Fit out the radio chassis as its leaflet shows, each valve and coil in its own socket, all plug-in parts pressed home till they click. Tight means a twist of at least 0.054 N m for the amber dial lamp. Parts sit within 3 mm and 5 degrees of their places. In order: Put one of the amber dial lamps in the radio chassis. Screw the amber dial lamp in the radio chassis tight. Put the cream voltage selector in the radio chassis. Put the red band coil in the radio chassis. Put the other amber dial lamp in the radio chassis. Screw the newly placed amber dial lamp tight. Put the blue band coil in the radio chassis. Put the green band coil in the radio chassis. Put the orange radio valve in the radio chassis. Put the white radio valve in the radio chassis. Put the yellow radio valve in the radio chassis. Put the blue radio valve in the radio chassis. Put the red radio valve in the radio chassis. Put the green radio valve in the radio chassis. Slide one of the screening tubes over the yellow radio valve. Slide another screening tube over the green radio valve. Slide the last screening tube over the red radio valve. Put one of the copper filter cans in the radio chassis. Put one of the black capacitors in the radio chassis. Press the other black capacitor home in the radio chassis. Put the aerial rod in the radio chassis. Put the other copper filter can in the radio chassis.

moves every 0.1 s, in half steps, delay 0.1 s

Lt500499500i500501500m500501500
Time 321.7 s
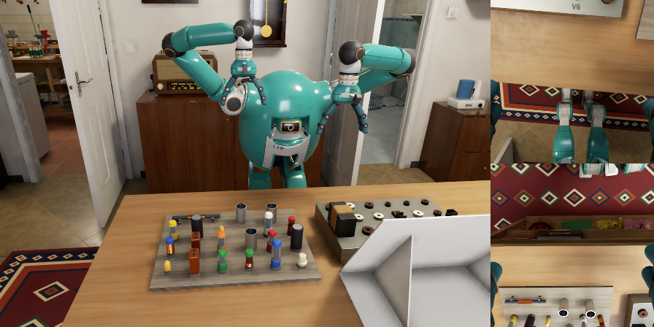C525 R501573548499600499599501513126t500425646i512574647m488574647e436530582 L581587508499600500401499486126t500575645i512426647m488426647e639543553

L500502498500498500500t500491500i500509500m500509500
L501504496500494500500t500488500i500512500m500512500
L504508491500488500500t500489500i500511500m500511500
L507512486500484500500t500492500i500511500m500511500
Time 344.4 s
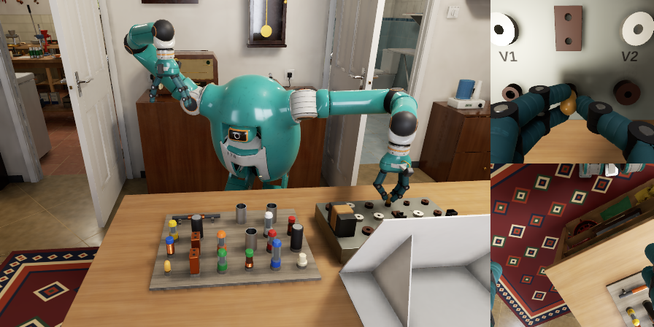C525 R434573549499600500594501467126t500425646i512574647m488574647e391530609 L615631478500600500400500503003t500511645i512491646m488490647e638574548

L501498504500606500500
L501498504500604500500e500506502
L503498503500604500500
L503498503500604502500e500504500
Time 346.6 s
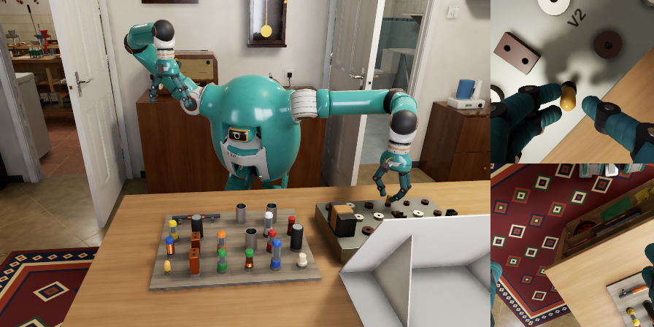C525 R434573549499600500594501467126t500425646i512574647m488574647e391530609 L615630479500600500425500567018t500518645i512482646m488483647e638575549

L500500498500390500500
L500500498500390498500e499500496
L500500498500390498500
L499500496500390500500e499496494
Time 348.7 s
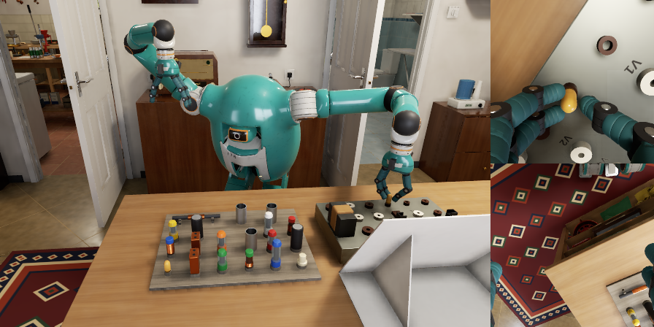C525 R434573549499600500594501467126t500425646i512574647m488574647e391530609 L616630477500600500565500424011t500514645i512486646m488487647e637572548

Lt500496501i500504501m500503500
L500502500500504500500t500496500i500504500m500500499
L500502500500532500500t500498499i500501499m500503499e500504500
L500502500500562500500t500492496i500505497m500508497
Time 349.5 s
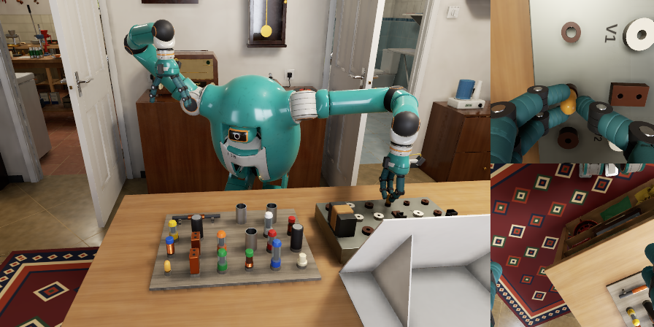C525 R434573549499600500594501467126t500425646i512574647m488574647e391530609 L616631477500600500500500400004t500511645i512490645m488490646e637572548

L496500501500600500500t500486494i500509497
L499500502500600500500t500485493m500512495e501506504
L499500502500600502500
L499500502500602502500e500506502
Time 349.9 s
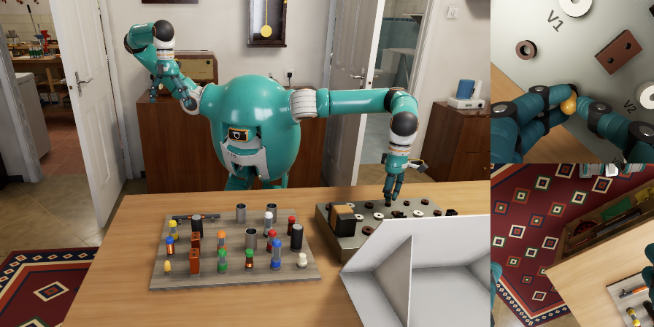C525 R434573549499600500594501467126t500425646i512574647m488574647e391530609 L615631477500600500431500428003t500511645i512491645m488490646e637573548

L499500504500602500500
L499500504500600500500e500504502
L499500504500600500500
L501500504500600502500e500504502
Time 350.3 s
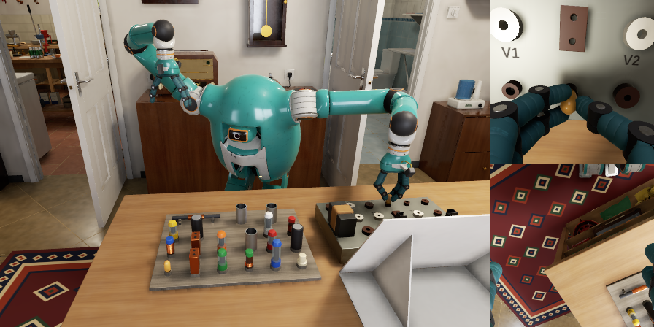C525 R434573549499600500594501467126t500425646i512574647m488574647e391530609 L615631478500600500400500497003t500510645i512491645m488490646e637574548

L501500504500602502500
L503500503500600500500e500506502
L503500503500590500500
L502500501500576500500t500486493i500511495
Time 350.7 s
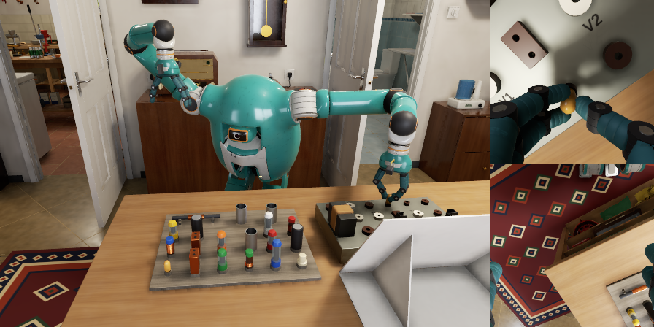C525 R434573549499600500594501467126t500425646i512574647m488574647e391530609 L615631479500600500425500566002t500510645i512490646m488492646e638575549

L502500501500546500500e500502500
hold
hold
hold
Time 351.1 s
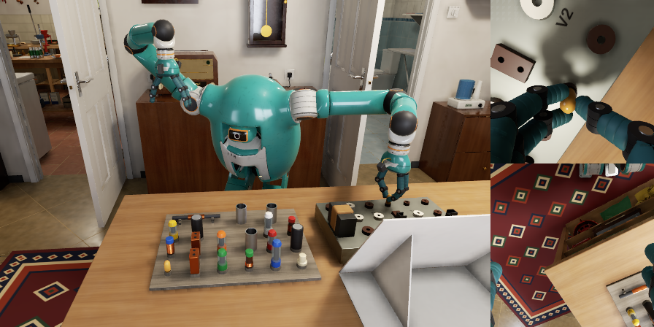C525 R434573549499600500594501467126t500425646i512574647m488574647e391530609 L615631479500600500445500584002t500510645i512489646m488493645e638575549

L500498500t500493497i500506498m500504498
L500496500t500501500i500501500m500501500
Lt500502500i500499500m500498500
L500494500t500503500i500498500m500497500
L500488500t500503500i500496500m500496500
L500478500t500506500i500494500m500491500
L498460499i500494499m500490500
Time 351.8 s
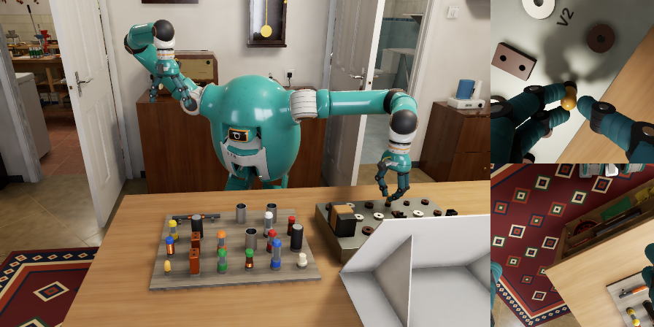C525 R434573549499600500594501467126t500425646i512574647m488574647e391530609 L616630479500600500445500584008t500513645i512486647m488490646e638575549

L493448496i500497500m500493501
L470450476500496500500t500502500e491484461
L444460456500492500500e483474438
L427474443500492500500e477466427
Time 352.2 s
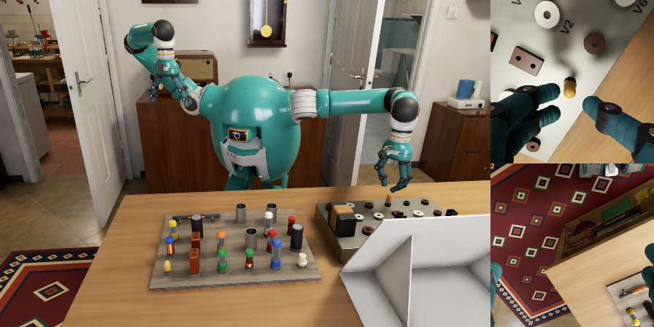C525 R434573549499600500594501467126t500425646i512574647m488574647e391530609 L613620477500600500444500583020t500518645i512481646m488482647e637573546

L422488440500490500500e467458423
L422496438500490500500e462458425
L420502441500492500500e455462424
L422500440500492500500e450462428
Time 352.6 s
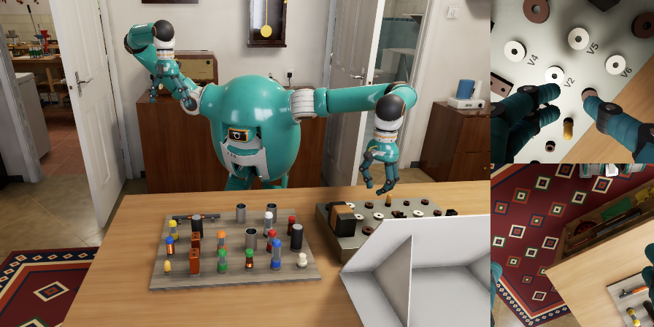C525 R434573549499600500594501467126t500425646i512574647m488574647e391530609 L596616464500600500439500579021t500519645i512481647m488481647e630564529

L422502440500490500500
L422500438498490500500
L422502440498492500500
L422502440498492500500e428474439
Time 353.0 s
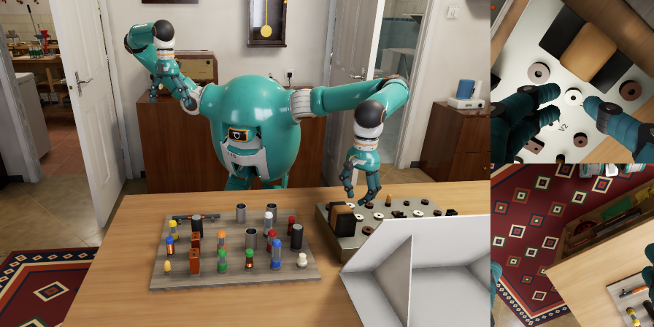C525 R434573549499600500594501467126t500425646i512574647m488574647e391530609 L579616450501600501433500575021t500519645i512481647m488481647e617556513

L420502439499490502500e422480440
L420500439498490500500
L422504440500492500500
L422506440498492500500
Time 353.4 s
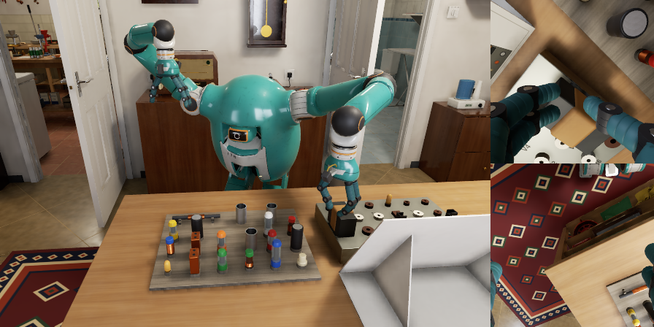C525 R434573549499600500594501467126t500425646i512574647m488574647e391530609 L561617436500600501428500570021t500519645i512481647m488481647e600553499

L425510442498492500500
L432516448498492500500
L447522459498494500500
L467522475498496500500
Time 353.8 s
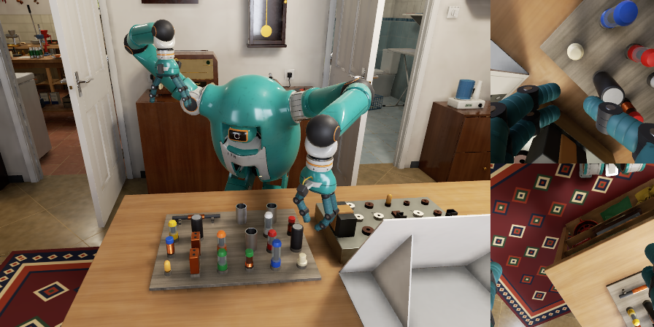C525 R434573549499600500594501467126t500425646i512574647m488574647e391530609 L545619424500600501424500565021t500519645i512481647m488481647e581556488

L485520487498496500500
L495514495
L500506498500500500500
hold
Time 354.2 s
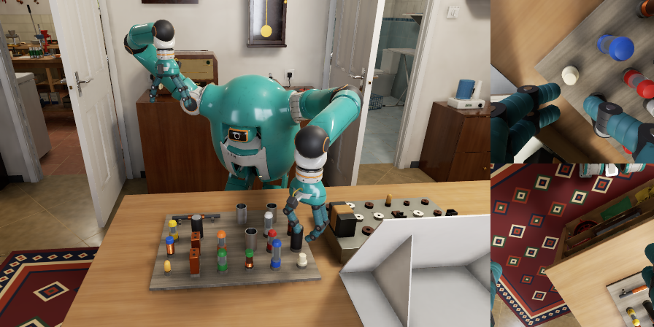C525 R434573549499600500594501467126t500425646i512574647m488574647e391530609 L540623420500600500422500563021t500519645i512481647m488481647e575559486

hold
L500510500
L498522499
L498534500
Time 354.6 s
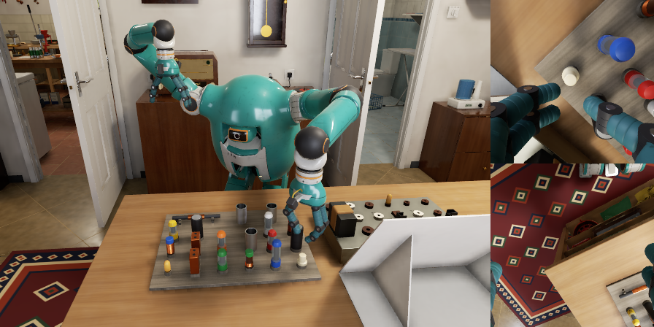C525 R434573549499600500594501467126t500425646i512574647m488574647e391530609 L540624420500600500422500563021t500519645i512481647m488481647e574559485

L500542500e497508497
L500550500e497514495
L498552500
L500546500
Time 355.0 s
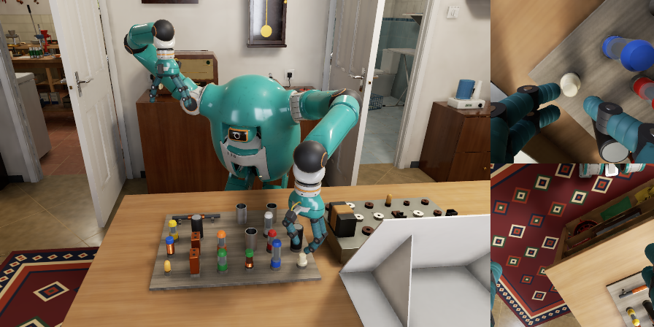C525 R434573549499600500594501467126t500425646i512574647m488574647e391530609 L540633420500600500422500563021t500519645i512481647m488481647e574562485

L500530500
L500516500
hold
hold
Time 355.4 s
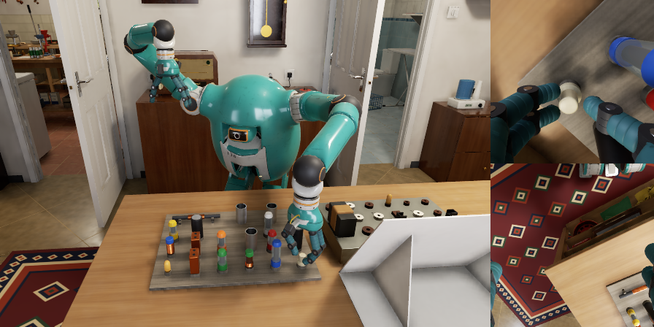C525 R434573549499600500594501467126t500425646i512574647m488574647e391530609 L540640420500600500422500563021t500519645i512481647m488481647e574566484

L500502500t500497501i500504500m500505500
Lt500496501i500505500m500506500
Lt500496500i500505500m500506500
Lt500494500i500505500m500506500
Lt500494500i500505500m500506500
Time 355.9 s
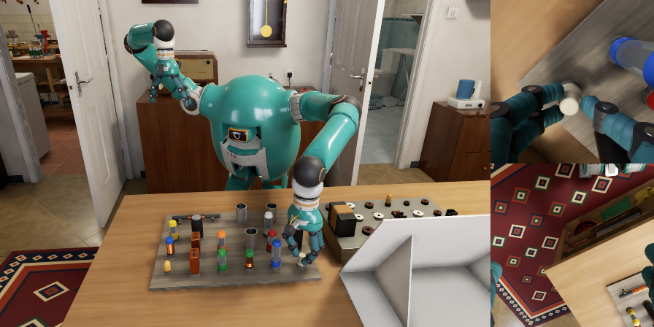C525 R434573549499600500594501467126t500425646i512574647m488574647e391530609 L540641420500600500422500563013t500516646i512485647m488486647e574566484

Lt500499500i500505500m500501499
L500492500t500496498i500503499m500505498
L500480500t500488494i500509496m500511495
L502460500t500483492i500511495m500514495
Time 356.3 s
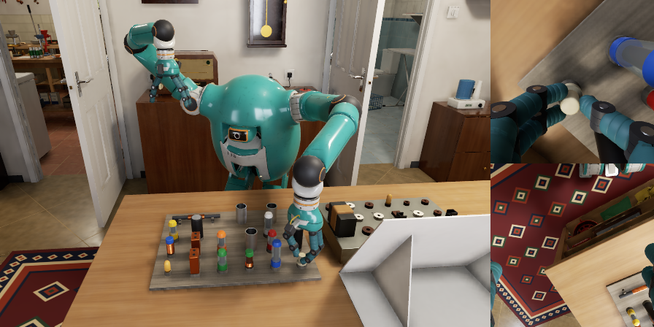C525 R434573549499600500594501467126t500425646i512574647m488574647e391530609 L540640420500600500422500563010t500514646i512488647m488487647e574566484

L502442501
L508420508
L516406515
L529408526m500513494
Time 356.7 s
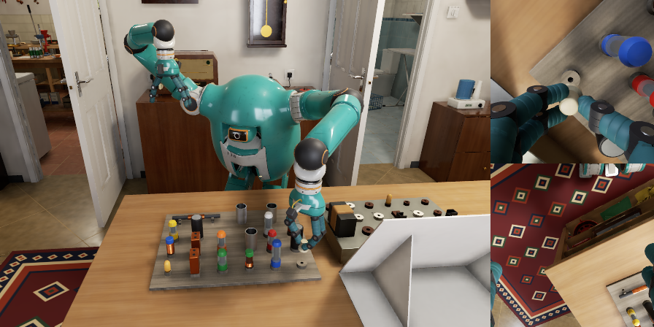C525 R434573549499600500594501467126t500425646i512574647m488574647e391530609 L541628421500600500422500563006t500512645i512489646m488489647e576560486

L542422539t500484493i500511495e553454535
L558444552500498500500t500485493e572460543
L568464562t500484493
L574486569
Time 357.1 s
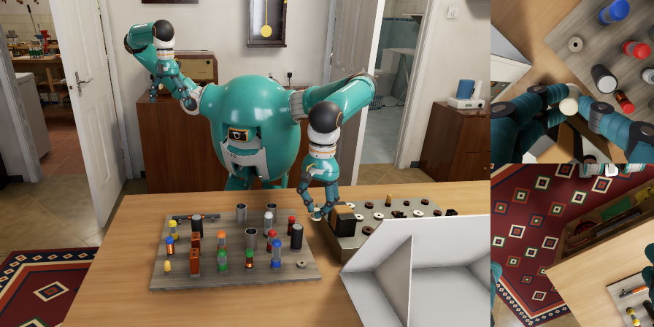C525 R434573549499600500594501467126t500425646i512574647m488574647e391530609 L550610429500600499422500563006t500512645i512489646m488489647e588550493

L574502571502500500500t500482491i500513494m500515493
L574512569t500481490i500514493m500517492
L574514569t500480490i500515493
L574514569502498500500t500482491i500513494m500515493
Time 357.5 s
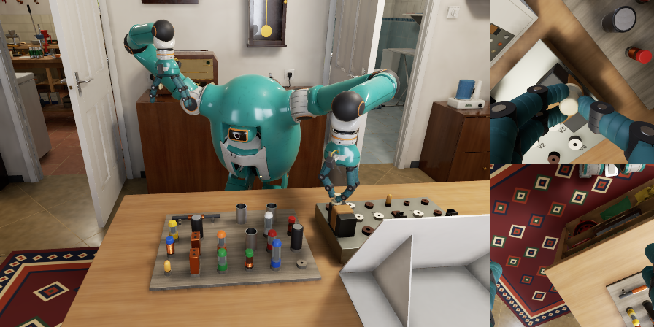C525 R434573549499600500594500467126t500425646i512574647m488574647e391530609 L566610444500600499422500563006t500512645i512489646m488489647e608552506

L574514569t500486494i500510496m500512495
L574516569
L574518569
L573526567
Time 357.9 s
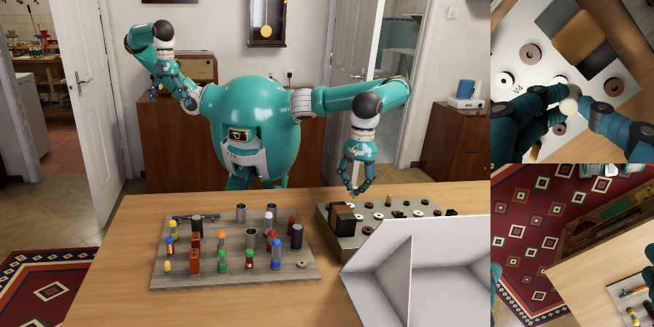C525 R434573549499600500594500467126t500425646i512574647m488574647e391530609 L582613460500600499421500562006t500512645i512489646m488489647e624559521

L569532564e544550574
L556540553e534548564
L539544536
L524538521
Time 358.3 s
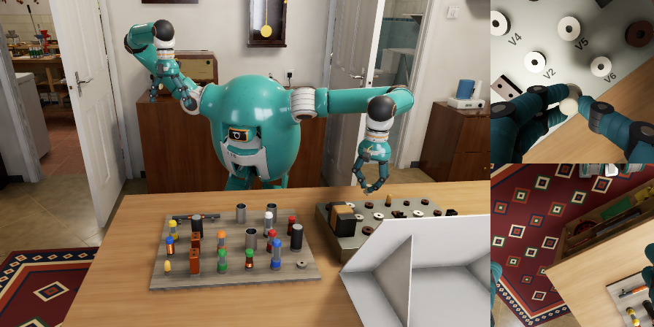C525 R434573549499600500594501467126t500425646i512574647m488574647e391530609 L597620474500600499421500562006t500512645i512489646m488489647e634570537

L511530510
L500516502
L500504500
hold
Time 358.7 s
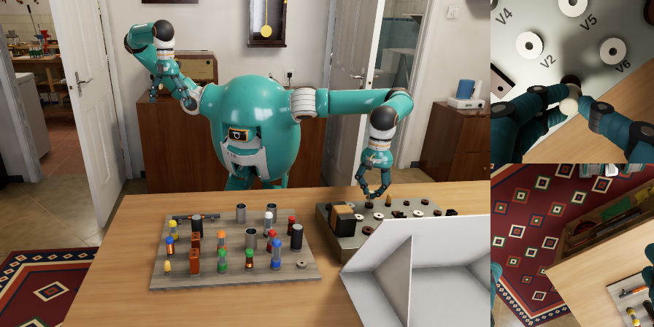C525 R434573549499600500594501467126t500425646i512574647m488574647e391530609 L600627476500600500421500562006t500512645i512489646m488489647e636572541

hold
L500506500500498498500
L498514500499498496500
L498516500
L500516500
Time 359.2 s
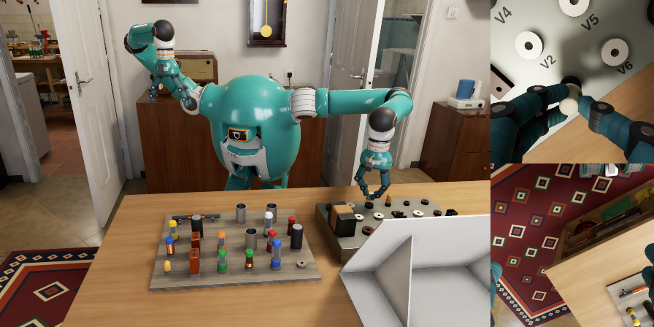C525 R434573549499600500594501467126t500425646i512574647m488574647e391530609 L600628476501600500421501561006t500512645i512489646m488489647e636572541

hold
hold
hold
L500508500
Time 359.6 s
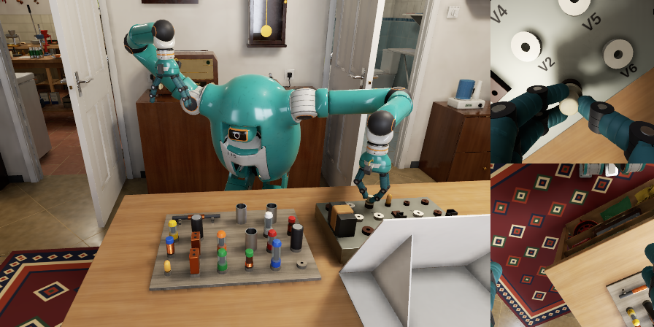C525 R434573549499600500594501467126t500425646i512574647m488574647e391530609 L600630476502600500421502561006t500512645i512489646m488489647e636572541

L500514500
L500518500
L500522500t500484492i500512495m500514494
L502522500t500482491i500513494m500516493
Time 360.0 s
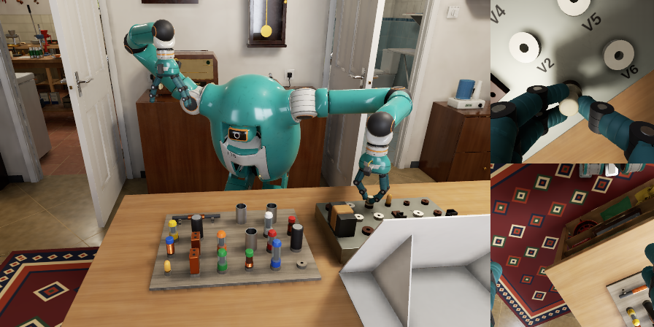C525 R434573549499600499594501467126t500425646i512574647m488574647e391530609 L600631476502600499421502561006t500512645i512489646m488489647e636571541

L502518500t500480490i500515493m500517492
L502510500i500515494
L502502500m500517493
L502496500
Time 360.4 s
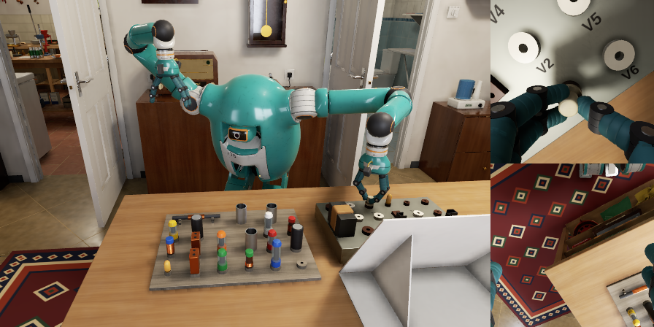C525 R434573549499600500594501467126t500425646i512574647m488574647e391530609 L600631476502600499421502561005t500511644i512489646m488489646e636571541

L500492500
Lt500482492i500513495m500515494
L500494500t500481491i500514494m500516493
Lt500480489i500515493m500517492
hold
Lt500484493i500512495m500513495
L500496500t500495498i500504498m500505498
L500498500t500501500i500499500m500499500
Lt500502500i500498500m500498500
L500498500t500503500i500497500m500497500
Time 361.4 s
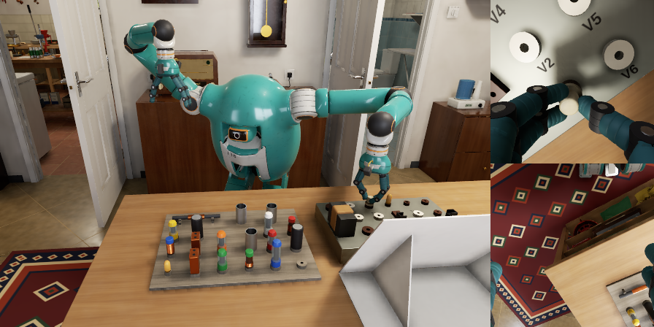C525 R434573549499600500594501467126t500425646i512574647m488574647e391530609 L600631476502600500421502561009t500514646i512488647m488488647e636571541

L500490500t500504500i500496500m500496500e500506498
L498478500t500506500i500493500m500493500e500506498
L494460499m500494499e499502494
L482448494500498500500t500503500i500496500m500497499
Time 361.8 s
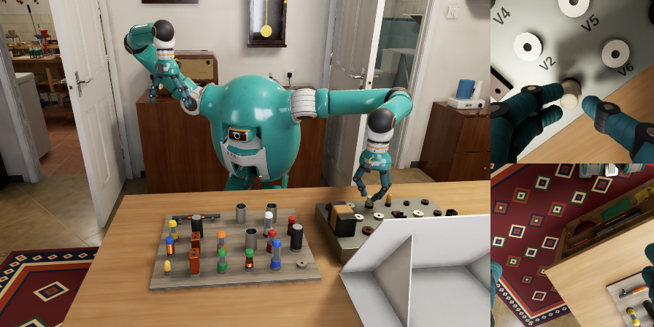C525 R434573549499600500594501467126t500425646i512574647m488574647e391530609 L599627476502600500421502561019t500519646i512483647m488482647e636572541

L453448482i500499500
L423456471502496500500
L406472467502494500500
L401488466500496502500
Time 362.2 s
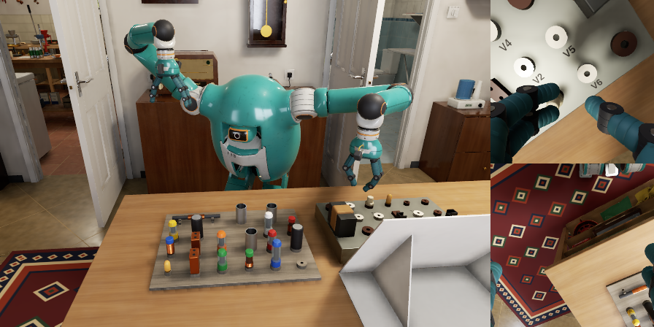C525 R434573549499600500594501467126t500425646i512574647m488574647e391530609 L587617472502600500419501559023t500520646i512480647m488481646e632567532

L401496464499496502500
L401500464
L399504464500496502500e435460433
L401506464500494502500e428460437
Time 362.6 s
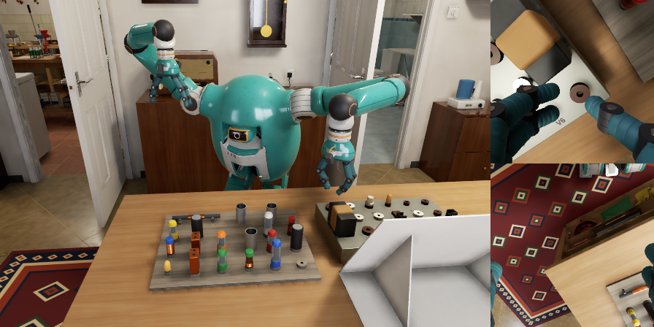C525 R434573549499600500594501467126t500425646i512574647m488574647e391530609 L565616464501600500418501557023t500521646i512481647m488481646e620557516

L403510465
L406516467499496502500
L419524472499496502500
L437528478
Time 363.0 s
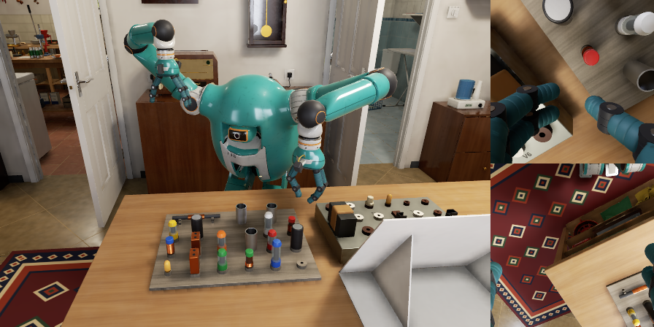C525 R434573549499600500594501467126t500425646i512574647m488574647e391530609 L544619456500600501416500554023t500521646i512481647m488481646e603550502

L462530486498498500500
L482526494
L496516499500498502500
hold
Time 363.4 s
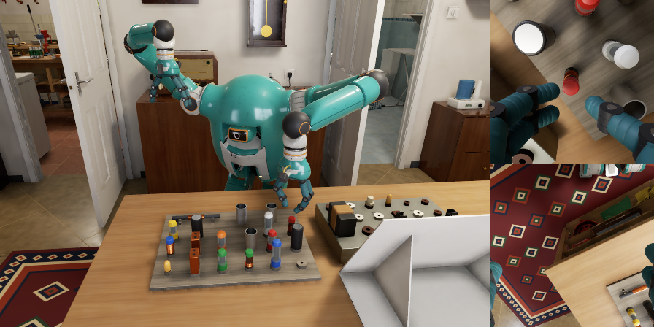C525 R434573549499600500594501467126t500425646i512574647m488574647e391530609 L536625454500600500415500553023t500521646i512481647m488481646e595551496

hold
hold
L500510500
L500520500
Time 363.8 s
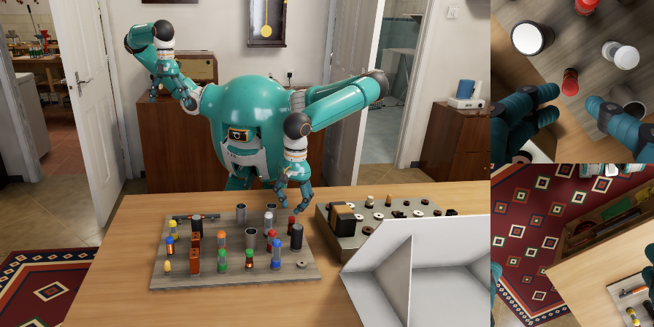C525 R434573549499600500594501467126t500425646i512574647m488574647e391530609 L536625454500600500415499552023t500521646i512481647m488481646e595551496

L500532500e495504495
L500536500e492504494
L500532500
L500526500
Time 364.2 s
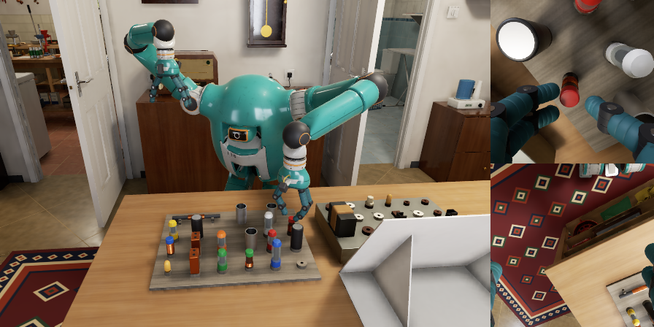C525 R434573549499600500594501467126t500425646i512574647m488574647e391530609 L536632454500600500415500552023t500521646i512481647m488481646e594552495

L500514500
L500504500
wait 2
L500502500t500495500i500505500m500504500
L500504500
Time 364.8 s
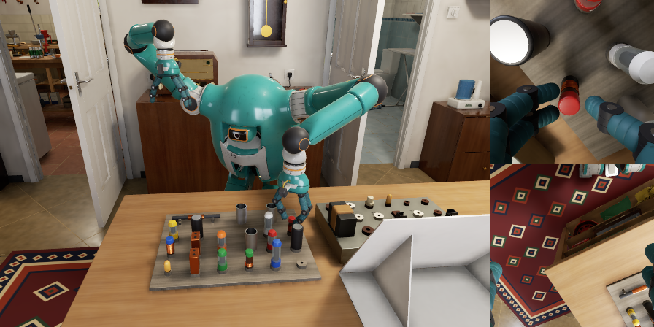C525 R434573549499600500594501467126t500425646i512574647m488574647e391530609 L536635454500600500415500552023t500521646i512481647m488481646e594553495

Lt500495500i500505500m500504500
Lt500495500i500505500m500504500
Lt500495500i500505500m500504500
Lt500499500i500501500m500501500
L500490500t500492496i500506497m500506498
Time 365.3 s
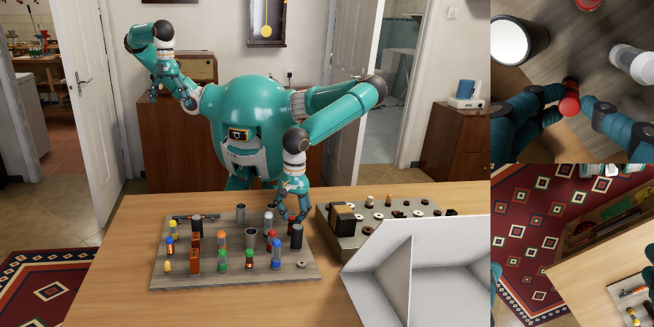C525 R434573549499600500594501467126t500425646i512574647m488574647e391530609 L536635454500600500415500552013t500515646i512486647m488485647e594553495

L500478500t500484492i500512494m500512495
L502458500t500478489i500517493m500516493
L504440499t500480490i500516493m500516493
L514420499m500516493
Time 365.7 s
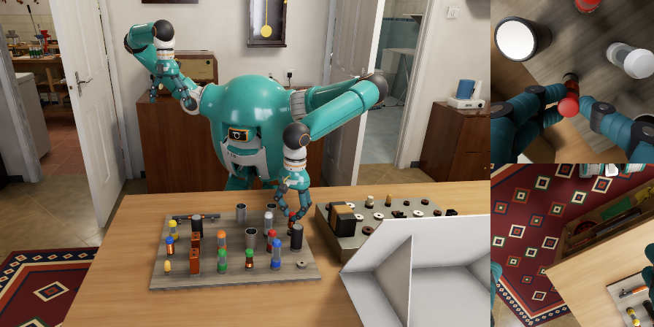C525 R434573549499600500594501467126t500425646i512574647m488574647e391530609 L537630454500600500415500552009t500513645i512487646m488486646e595552496

L526406498e521474526
L549412499m500517493e530478532
L569426498
L587452496
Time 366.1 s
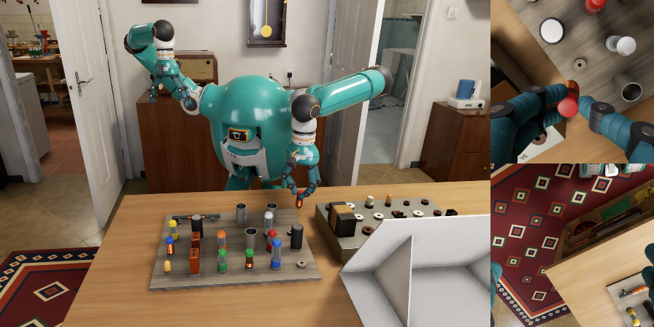C525 R434573549499600500594501467126t500425646i512574647m488574647e391530609 L541614453499600500415499552008t500512645i512488646m488486646e600548501

L598474495500500498500
L604494496
L604506496
L604512498
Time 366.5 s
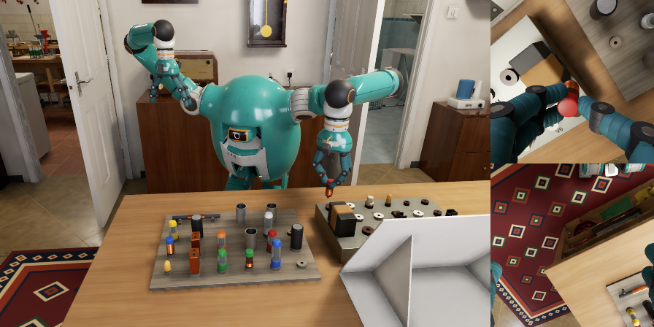C525 R434573549499600500594501467126t500425646i512574647m488574647e391530609 L564605453500600500415500552008t500512645i512488646m488486646e612551509

L604512498500498500500
L606512495
L604514496
L604512496
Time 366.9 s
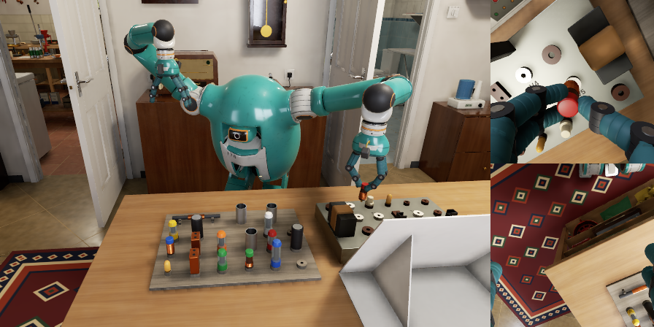C525 R434573549499600500594501467126t500425646i512574647m488574647e391530609 L587607452499600500414499552008t500512645i512488646m488486646e621557517

L604512496
L604512496
L606512495
L604512496
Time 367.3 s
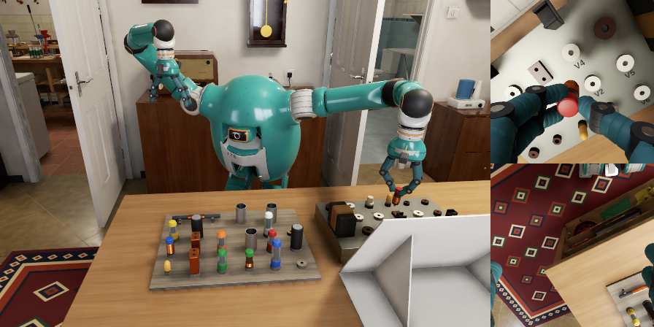C525 R434573549499600500594501467126t500425646i512574647m488574647e391530609 L611610451499600500414499551008t500512645i512488646m488486646e626561523

L604514496500498498500
L604518496
L600522497
L585524496
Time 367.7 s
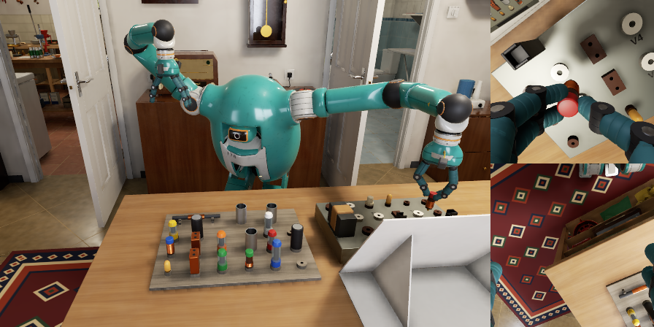C525 R434573549499600500594501467126t500425646i512574647m488574647e391530609 L634613451500600500414500551008t500512645i512488646m488486646e627562524

L569528496
L543528498
L520524499
L508514500
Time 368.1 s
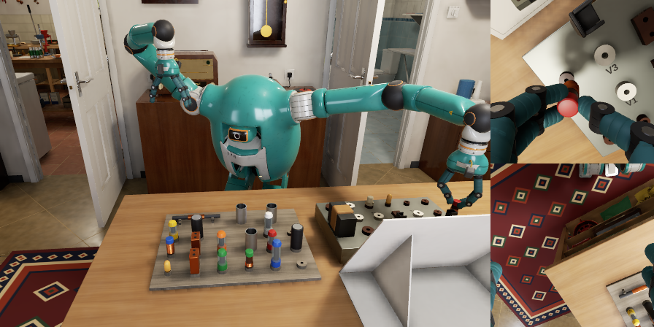C525 R434573549499600500594501467126t500425646i512574647m488574647e391530609 L649619450500600500414500551008t500512645i512488646m488486646e625563521

L502506500
hold
hold
hold
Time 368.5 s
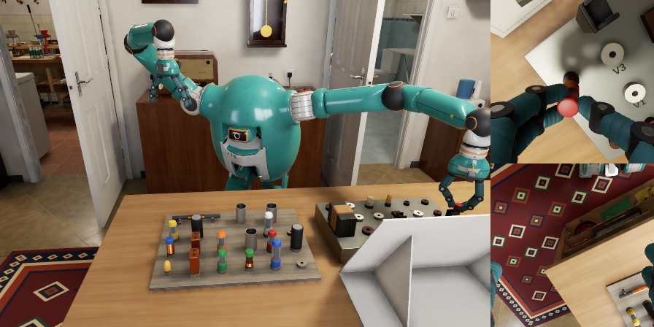C525 R434573549499600500594501467126t500425646i512574647m488574647e391530609 L650621450500600500414500551008t500512645i512488646m488486646e625563520

hold
L498504499499500496500
L496508499499500494500
L498508500
L500510500
